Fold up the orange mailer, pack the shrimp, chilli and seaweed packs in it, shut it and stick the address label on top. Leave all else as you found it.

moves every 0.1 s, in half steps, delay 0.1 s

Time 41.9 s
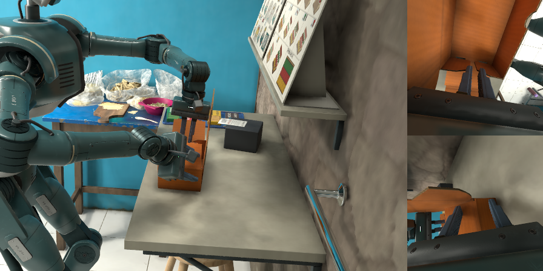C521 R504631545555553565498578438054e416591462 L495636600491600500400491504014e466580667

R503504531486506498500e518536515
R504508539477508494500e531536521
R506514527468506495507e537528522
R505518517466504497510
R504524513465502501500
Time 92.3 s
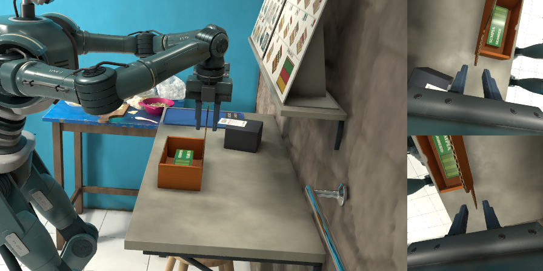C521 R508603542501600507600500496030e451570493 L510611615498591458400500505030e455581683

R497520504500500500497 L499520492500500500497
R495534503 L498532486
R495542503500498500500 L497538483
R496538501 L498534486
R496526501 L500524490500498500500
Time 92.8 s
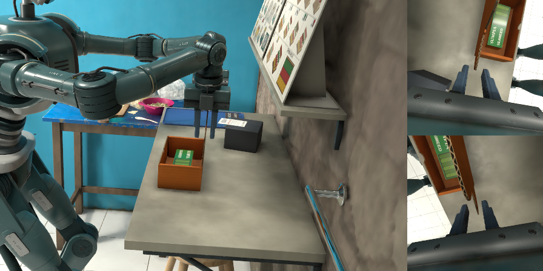C521 R507611543501600507600500497027e451573492 L510618612497591458400500505027e455585682

R498512500 L499512496
hold
R500500500
R500500500500500500495 L500500500500500500495
hold
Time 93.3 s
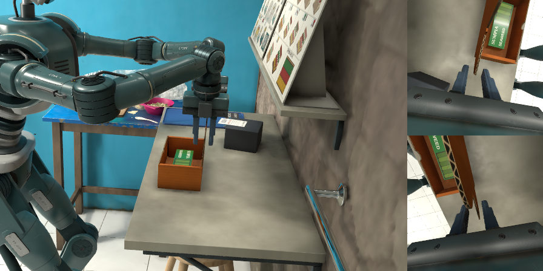C521 R507613543501600507600500497026e450574491 L510620611498591458400500504027e455585682

R500500500500500502495
L500500500500500500495
R500500502500500500495
L500500500500500500495
R500500500500500500497
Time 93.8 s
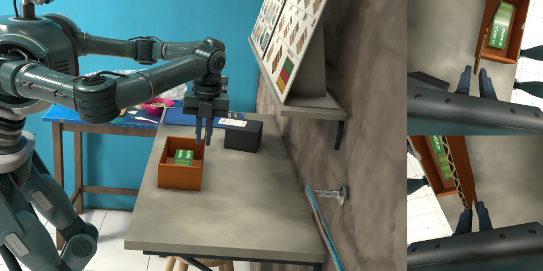C521 R507613543500600507600500497012e450574492 L510620611498591458400500504012e455585682

L500500500500500500497
R500500500500500500497
L500500500500500500497
R500500500500500500497
L500500500500500500497
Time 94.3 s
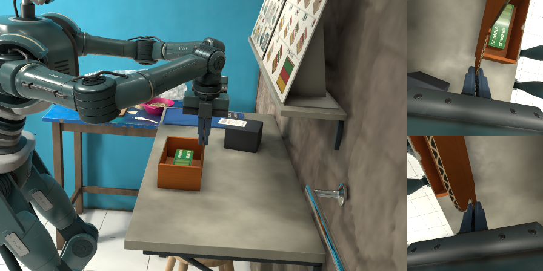C521 R507613543500600506600500497002e451574492 L510620611498591458400500504003e455585682

hold
R500500500500500500505
L500500500500500500505
hold
hold
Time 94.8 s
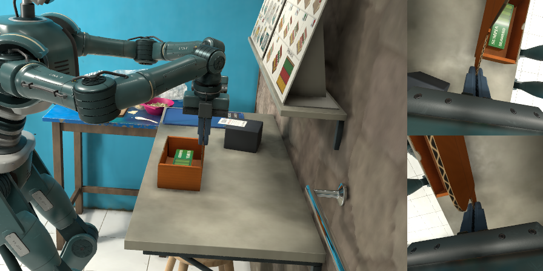C521 R507613543500600506600500497002e451574492 L510620611498591458400500504003e455585682

hold
hold
R496500499500514500500 L492500499500486500500
R492500501500530500500 L486500500500470500500
R487500504500544498500 L480500499500456500500
R487500504500554498500 L476500496500446500500
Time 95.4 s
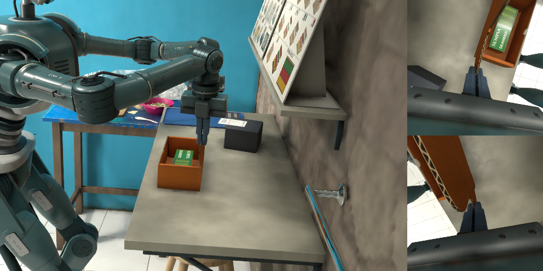C521 R505614543502600506597500477002e449574490 L507620611507591458401500485003e452586687

R487498506502558500500 L473500492500442500500
R487498508502560500500 L476500488500440502500
R486500510500560500500 L478500486500440502500
R488500512500558500500 L478500484500442502500
R490500513500558500500e500494500 L479500480500442502500
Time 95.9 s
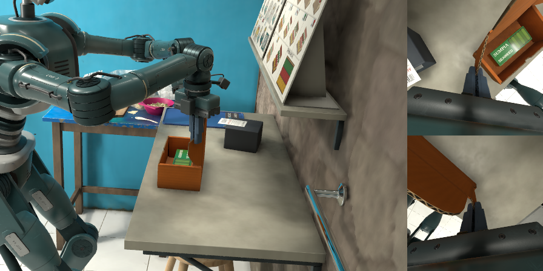C521 R501614546505600504567500426002e448575489 L500620608530590469428500431003e450585691

R492498515500558498500e502490502 L481500479500442502500
R494498515500558498500 L483500477500442502500
R495500515502558500500 L486502475500442502500
R495500515502558500500 L490502474500442502500
R495500515500558498500 L492502472500442502500
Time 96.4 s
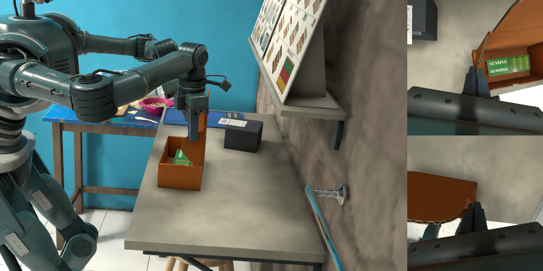C521 R500614549506600501524500403002e450573491 L497620602541590487469500405003e455583681

R499498518500560498500 L496502473500442502500
R499500516501556496500 L496502475500446498500
R492504511501534484500 L492510485498466486500
R481510503501510470500 L486516496499488471500
R474514500498496461500 L483522503498504461500
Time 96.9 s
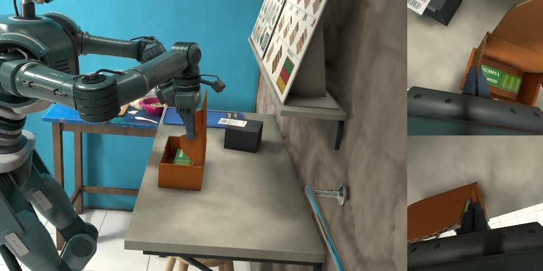C521 R497615552519598499487501401002e448574489 L495622597553585502506499400003e458584671

R474516500497492457500 L485526506501508458500
R474518498495488457500 L487528508503512458500
R476518496492484462500 L489526508506516462500
R484512497494488475500 L493520507506512475500
R494506499498494489500 L497512504504506488500
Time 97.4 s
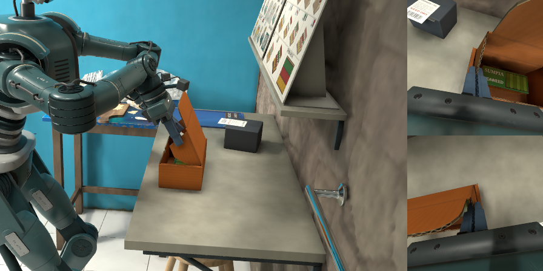C521 R491619551553585498498499400002e440577481 L491628599580560495494500400003e456588676

L500506502
hold
hold
R500500500500500500518
hold
hold
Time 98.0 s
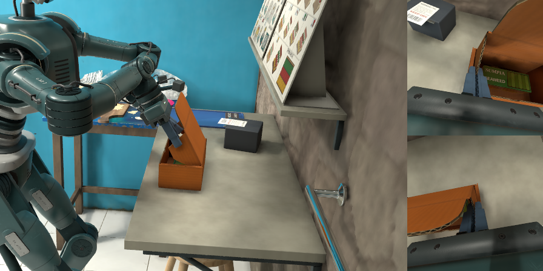C521 R491619551553584498498499400017e439578480 L491628599580560495494501400003e456588676

hold
R498496500
R490484500e500484498
R478466500
R463440502
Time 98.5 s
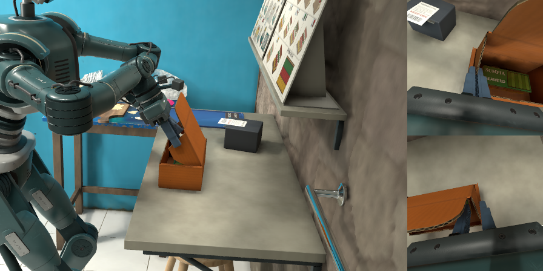C521 R490617551553585498498499400020e439575480 L491628599580560495494501400003e456589676

R453420503500500502503
R457414503497494506500
R471420505494486509514
R502434511487472518500
R530450513480456525513
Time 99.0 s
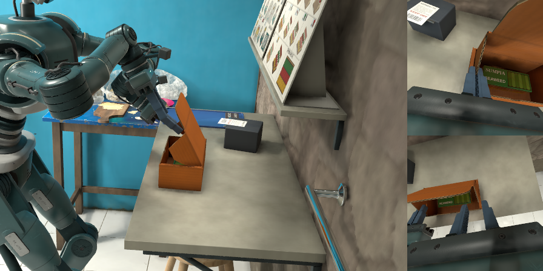C521 R480596552549587499506496400035e440566482 L491628599580560495494501400003e456589676

R544470517477440527500
R544486519479430527510
R540496519480424525500
R540502519480422525509
R540504517482420525500e533486544
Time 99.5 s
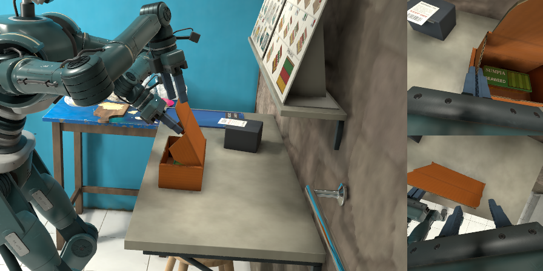C521 R492590558522597503570486430062e450564492 L491628599580560496494501400003e456589676

R538506516484422524507e527472545
R534514518487424520500e525476545
R530526517489430518500e524486542
R522530514494446513500e519498531
R513528510498464510500e511506518
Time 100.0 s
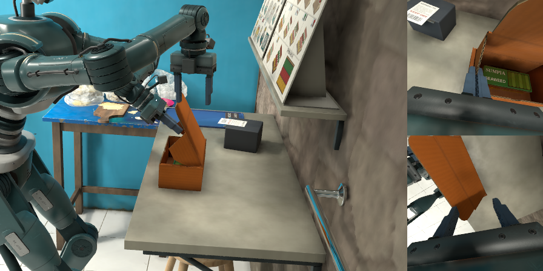C521 R500594562503600500599497485069e456559503 L491628599580560496494501400003e456588676

R501524504499482504500
R492520501500494502500
R482518499
R478518500499500504500
R480520501499500506500
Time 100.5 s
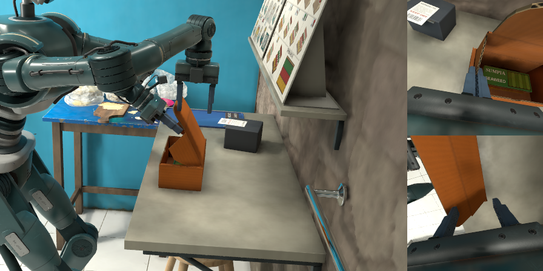C521 R498600563499600500600501497068e456561503 L491628599580560495494501400003e456589676

R480522501501500504500
R480526501501500504500
R484528499499500504500
R488530500499500504500
R490532500499500504500
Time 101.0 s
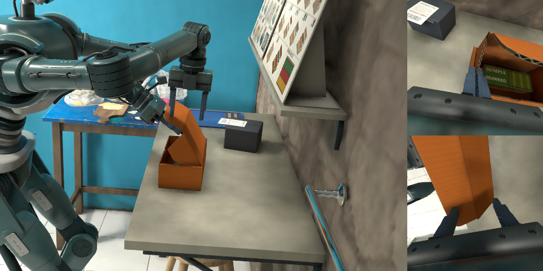C521 R494605563494600500600506497068e456564501 L491628599580560495493501400003e456589676

R492532501501500504500
R494532501501500504500
R498532500499500504500
R500532500499500504500
R500522500
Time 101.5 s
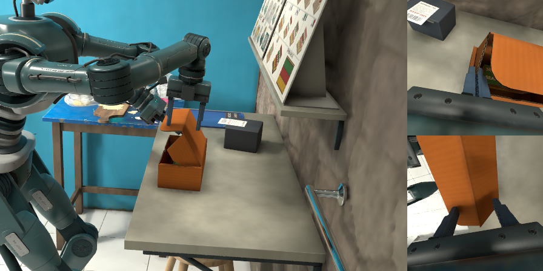C521 R493613563490599501599510497069e456568501 L491628599580560495493501400003e456589676

R500512500
R500506500
hold
L500498500500500500517
hold
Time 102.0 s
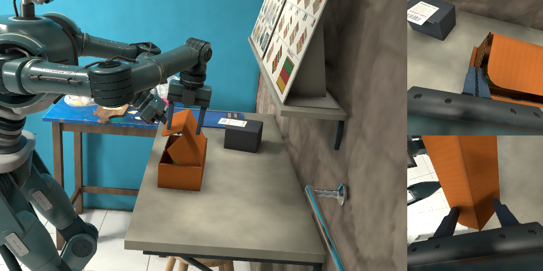C521 R493614563489599501599511497069e457568501 L491628599580560495493501400009e456589676

hold
L500502500
L496502499
L471500501e505478495
L451498504e509454491
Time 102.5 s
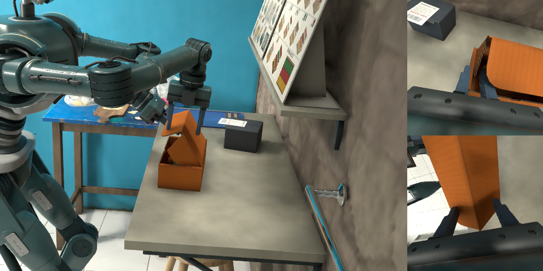C521 R493614563489599500599511497069e457568501 L487628599580560495493501400020e456587676

L463494518e504452503
R502504500500502502500 L484492534e494468523
R500514500500502512500 L496488552498498502500
R498522500501500520493 L502488565493500505500
R502520500499500506500 L514490565485500508500
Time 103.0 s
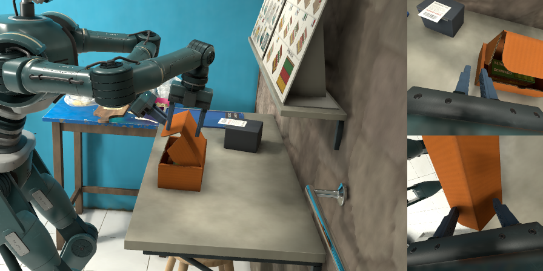C521 R492615563480598501598520497069e458569503 L483625610579561494494498400020e453579686

R506514501498500486486 L525498557476502512500
R506510499498500473500 L532502552471502516500
R506508499499500471490 L536502550469502517503e433494587
R507508497499500471493 L539500549467502517500
R504510499501500472496 L539500549467500515500
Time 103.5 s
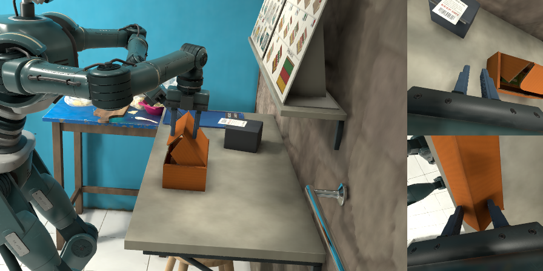C521 R494618563502600500600498497049e455569499 L493625626569568474495468405023e436578711

R500514500500500474497 L537500548467500517500
R496516499498502475493 L537500548467502517500
R492518499498502477500 L537498548467502515500
R492520499500500478500 L538498551465502517500
R490526498500500476497 L537498548467502517500
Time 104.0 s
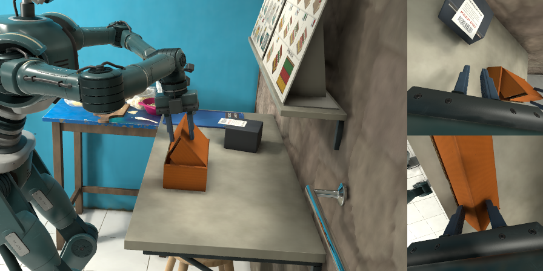C521 R492621563522597499597478497043e452570494 L502625638558567454501443418023e422578721

R488532500499500471495 L539498549467500515500
R488534500497500469500 L539498549467500515500
R488532500499500471500 L538498551467502517503
R486524500501500492500e493504491 L537496548467502517500
R482516499501500516508 L535496546467502515500
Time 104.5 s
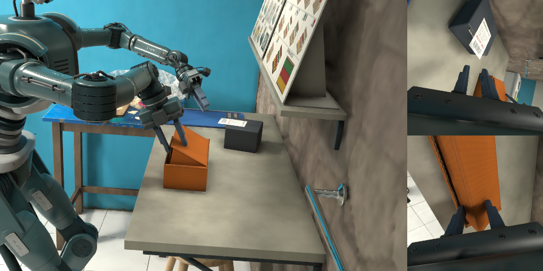C521 R489628563544590499590456498040e449574490 L512624652549557434511421439026e419583723

R482508499501502531500 L528496537474502512500
R484506499500500536516 L520496526480502509500
R482508501502500539500 L510498514
R480508501502500537513
R478510500502500535500 L500500498500500500500
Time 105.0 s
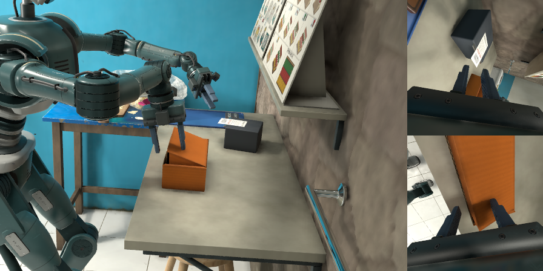C521 R484629563514599500599486497069e451573492 L517624658544550425516414452026e421587721

R482510501501500531500
R486514502500500524500
R492516501499500518500
R494516499500500512500
R496516499501500508500
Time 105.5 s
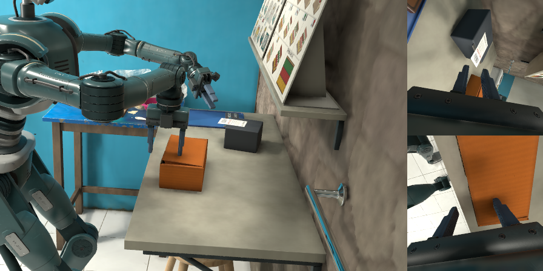C521 R481631564495600500600505497070e453575495 L517624658544550425516414452026e421587721

R496512499
hold
hold
R498496500 L500504498494498499500
R500488500500500502493 L503508494488496496500
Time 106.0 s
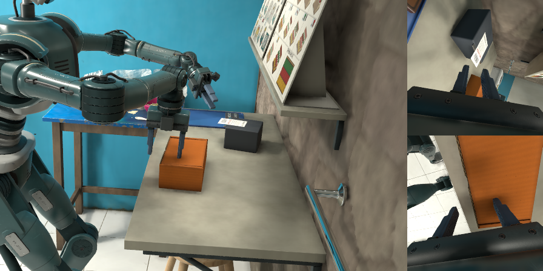C521 R481632563494600500600506497070e453575495 L517624658545549425516413453026e421588721

R508480501 L506514491481494491500
R516474503500500500493 L508516487474494488500
R524476504498500498500 L508520487470492487500
R528482504498500498493 L510520487470490487500
R530486503500500498500 L508520487470490487500
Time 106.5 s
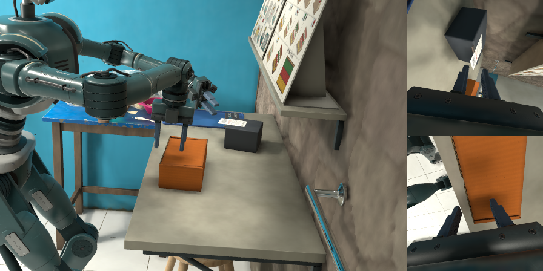C521 R486626564494600500600506497051e454573497 L519628654554525419509403476026e418600719

R532488505501500496493 L508520487470492487500
R532488505 L511518484473492490500
R532488505499500496493 L513514482477492490500
R532490503 L516508478485494494500
R532490503501500496493 L518506475
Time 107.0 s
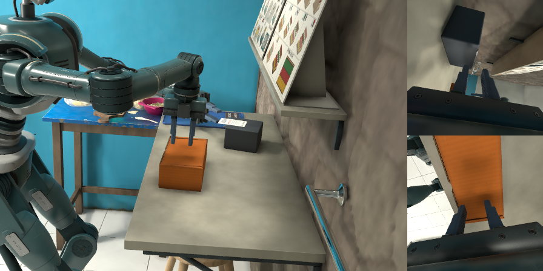C521 R494623566497600500600503497037e457572501 L522632650561501421501400499026e417615712

R530490505501500496500 L518502477498500500500
R528490504501500496493 L513500484
R520492503 L505500493
R514496502500500498493
R506498501
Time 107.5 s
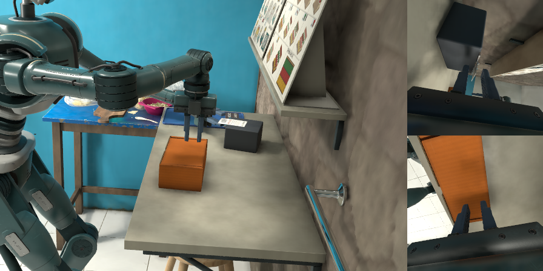C521 R500621567500600500600500497016e458571504 L525632646561500421500400500026e420617709

R502498500500500500494
L500500500500500500493
R500500500500500500497
hold
R500502500500500500497 L500500500500500500493
